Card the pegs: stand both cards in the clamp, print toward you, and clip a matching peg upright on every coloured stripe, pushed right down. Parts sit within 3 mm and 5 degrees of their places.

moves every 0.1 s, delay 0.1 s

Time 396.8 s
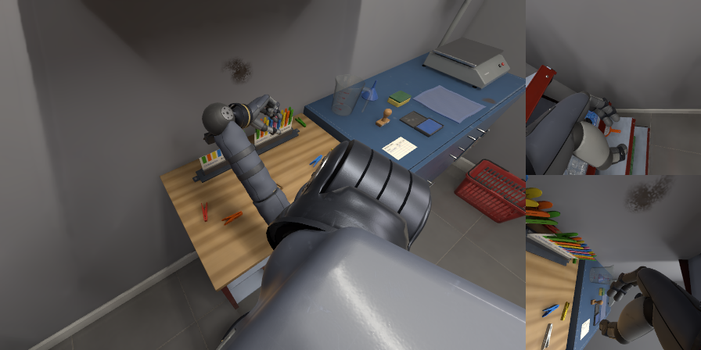C552 R514609383575566507507482598037t515521625i524573625m507573626r490540566l479540559e517631308 L348616222500600500593500464036t515479624i524428625m506427625r490460566l479461560e401573138 E442552

R544498509508532519500
R541499508509533518500e477488517
R537501507510533516500e475486517
R533503506511534514500e478485518
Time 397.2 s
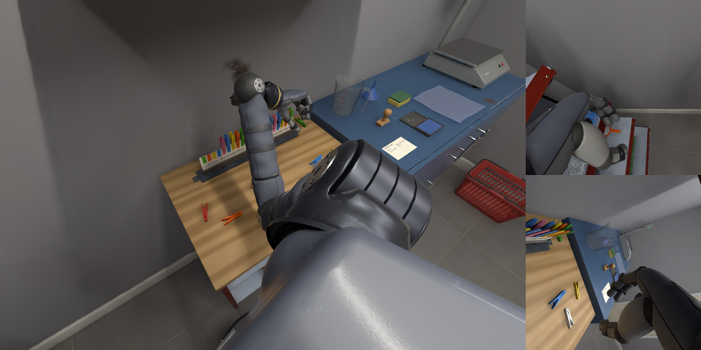C552 R532609385550585485557480580037t515521625i524573625m507573626r490540566l479540559e509627315 L348616222500600500593500464036t515479624i524428625m506427625r490460566l479461560e401573138 E442552

R531504507512535512500e477482520
R528507508512535510500e473478519
R525510508512535509500e472474520
R521514508513536507500e474472520
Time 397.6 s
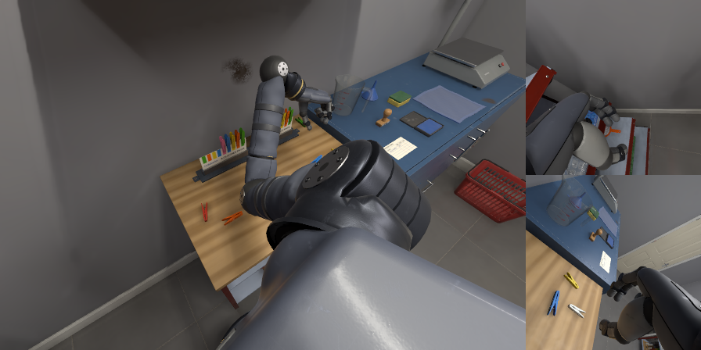C552 R544612387524595482592484536037t515521625i524573625m507573626r490540566l479540559e498619323 L348616222500600500593500464036t515479624i524428625m506427625r490460566l479461560e401573138 E442552

R519516509513536506500e474467522
R516521511512535504500e484470522
R513526512512536503500e494474522
R512533512512536502500e502478521
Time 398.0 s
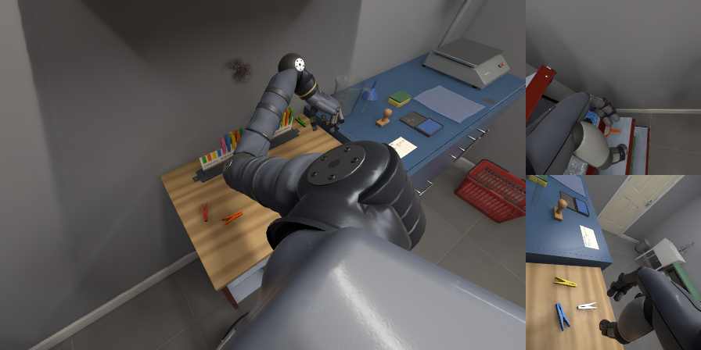C552 R552621392508599491598491480037t515521625i524573625m507573626r490540566l479540559e489606333 L348616222500600500593500464036t515479624i524428625m506427625r490460566l479461560e402573138 E442552

R510540513511534502500
R509548514509529501500
R509554513506522500500
R509553510504512500500
